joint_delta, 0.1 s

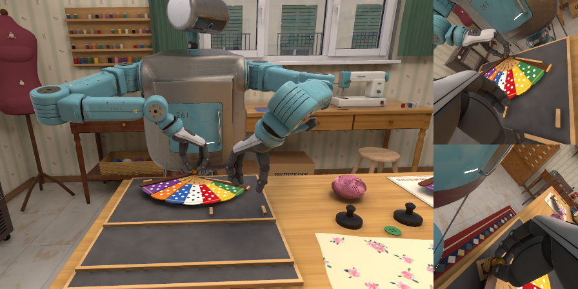R joints 91 32 -94 129 80 -52 -6, 313 -1 57, 0 -1 -100, -21 98 -1, 10, tips 15 34 124, 24 58 125, 6 60 125. L joints 97 24 -85 59 121 -97 -99, 539 141 105, 1 0 -100, 72 70 1, 42, tips 15 -18 124, 21 -75 125, 4 -75 125. Torso joints 226. Base. Camera 1112 49 385, -95 3 -30, 3 100 -1

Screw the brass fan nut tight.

R412513565572299409769490t500509498i499495498m500495498 L501500500500500499500501t500500500i500500500m500500500 T499 B500500500
